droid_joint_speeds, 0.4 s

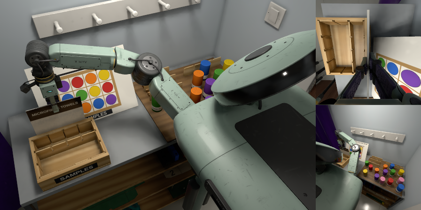R joints -12 116 -87 63 -68 102 -12, 639 443 977, 0 4 -100, 100 0 0, 3. Torso joints 545. Base. Camera -128 406 1709, 60 -32 -73, -45 -89 2

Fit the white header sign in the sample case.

[-0.03, -0.01, -0.03, -0.02, -0.01, 0.02, 0.00, 1.00, 0.000, 0.000, 0.000, 0.000]
